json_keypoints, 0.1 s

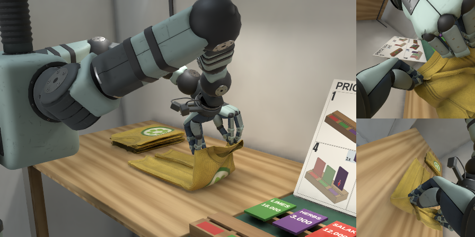R 408 -158 111, -1 -6 -100, 20 98 -6, 0, tips 11 34 104, 18 41 105, 2 41 105, -11 39 103. L 524 -163 111, 6 -26 -96, -20 94 -27, 0, tips 11 -34 104, 18 -40 105, 2 -41 106, -11 -38 102. Base. Camera -318 -1037 465, 59 77 -23, 78 -62 -5
{"right": {"points": [408.7, -150.5, 230.4, 405.9, -167.6, 111.3, 409.9, -148.1, 110.0], "thumb": [10.9, 33.8, 104.4], "index": [17.9, 41.0, 105.1], "middle": [2.2, 41.3, 104.9], "ring": [-10.7, 38.7, 102.6]}, "left": {"points": [517.4, -131.3, 226.8, 522.2, -153.7, 108.6, 526.2, -172.5, 114.0], "thumb": [11.0, -33.6, 104.0], "index": [18.3, -40.4, 105.0], "middle": [2.3, -41.3, 105.8], "ring": [-10.8, -38.4, 102.2]}, "base": [0.0, 0.0, 0.000]}

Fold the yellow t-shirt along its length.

{"right": {"points": [409.7, -128.6, 245.5, 406.7, -148.6, 126.8, 410.2, -129.0, 125.1], "thumb": [18.2, 71.4, 81.0], "index": [14.7, 18.5, 92.5], "middle": [4.6, 30.3, 98.4], "ring": [-10.7, 38.6, 102.5]}, "left": {"points": [518.9, -112.0, 242.0, 523.0, -134.3, 123.8, 526.5, -153.3, 129.2], "thumb": [18.2, -69.6, 81.4], "index": [14.1, -17.1, 90.9], "middle": [5.0, -28.4, 98.0], "ring": [-10.6, -38.8, 102.1]}, "base": [-0.1, 0.0, 0.000]}
